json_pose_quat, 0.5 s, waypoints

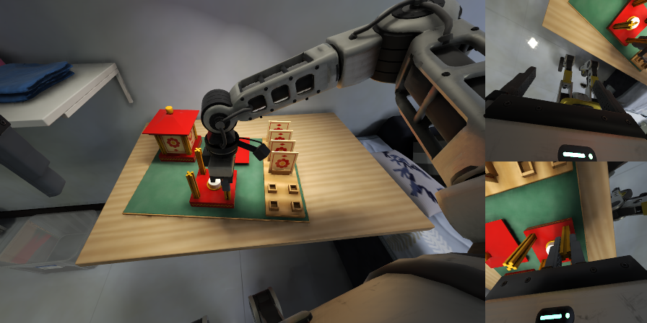R 394 -80 866, 0 0 -100, -93 38 0, 16. L 287 186 1089, 0 0 -100, 0 -100 0, 110. Base. Head -19 46. Camera 116 -27 1235, 66 -23 -72, -33 -94 0
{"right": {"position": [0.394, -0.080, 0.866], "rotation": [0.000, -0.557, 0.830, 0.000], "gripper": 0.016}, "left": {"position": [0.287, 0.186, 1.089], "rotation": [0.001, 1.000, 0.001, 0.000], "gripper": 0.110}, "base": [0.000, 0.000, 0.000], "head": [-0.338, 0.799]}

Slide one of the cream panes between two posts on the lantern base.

{"right": {"position": [0.393, -0.080, 0.865], "rotation": [0.002, -0.556, 0.831, 0.003], "gripper": 0.026}, "left": {"position": [0.286, 0.185, 1.089]}}
